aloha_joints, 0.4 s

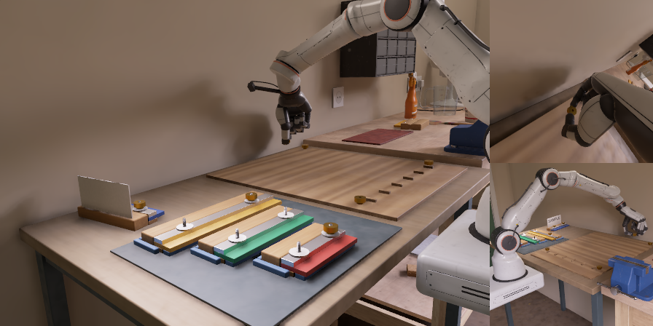R joints 12 37 74 -52 56 54, 792 -236 42, -1 0 -100, 50 -87 0, 8, tips 25 46 154, 25 85 156, 9 64 89, -14 61 80, -31 59 72. Torso joints 435. Camera -38 858 317, 67 -71 -24, -73 -68 -4
[0.206, 0.641, 1.300, -0.906, 0.976, 0.941, 0.06, 0.025, 0.046, 0.154, 0.025, 0.085, 0.156, 0.009, 0.064, 0.089, -0.014, 0.061, 0.080, -0.031, 0.059, 0.072, 0.435]

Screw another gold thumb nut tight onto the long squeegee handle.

[0.190, 0.553, 1.267, -0.872, 1.079, 0.797, 0.00, 0.026, 0.052, 0.152, 0.026, 0.078, 0.153, 0.009, 0.064, 0.089, -0.014, 0.062, 0.079, -0.030, 0.059, 0.072, 0.435]
